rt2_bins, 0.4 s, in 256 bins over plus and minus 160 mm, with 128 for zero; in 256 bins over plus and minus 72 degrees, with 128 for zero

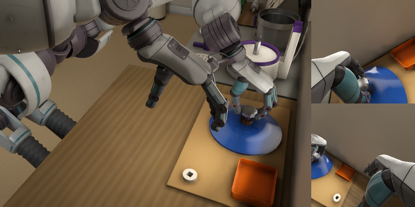R 658 -239 268, 0 0 -100, 100 0 0, 119, tips 21 -14 152, 30 130 154, 6 130 155. L 782 31 87, 0 -1 -100, -100 -5 0, 39, tips 22 -28 153, 30 -87 154, 6 -88 154. Base. Camera 786 -699 676, -29 71 -64, 93 38 -1

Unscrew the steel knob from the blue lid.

0 128 128 128 128 128 128 0 128 128 128 128 128 128 128 128 128 129 129 127 127 128 195 204 128 128 128 128 128 128 128 128 128 128 128 128
